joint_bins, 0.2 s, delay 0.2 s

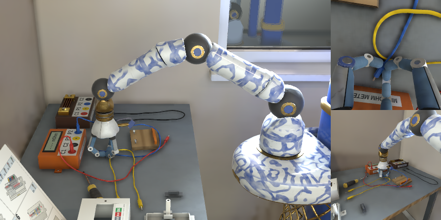R joints 19 54 7 68 -7 58 -72, 627 -154 -3, 0 0 -100, 49 87 0, 5, tips 0 -15 130, 4 3 129, -9 6 129. Torso joints 455. Base. Camera 757 1198 833, -22 -87 -44, -97 24 1

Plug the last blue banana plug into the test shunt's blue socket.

128 128 128 127 128 128 128 0 128 128 128 127 128 128 128 128 128 128 128 128 128
